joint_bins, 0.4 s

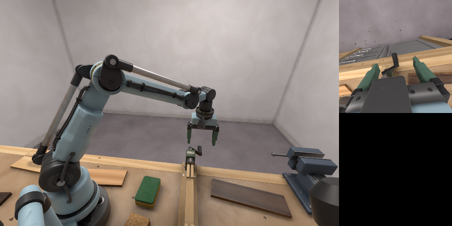R joints 5 36 114 0 90 -50, 473 -41 998, 0 0 -100, 71 -71 0, 94. Camera 55 -367 1396, 54 71 -46, 80 -60 0

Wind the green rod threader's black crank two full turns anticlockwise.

128 117 99 128 128 128 255
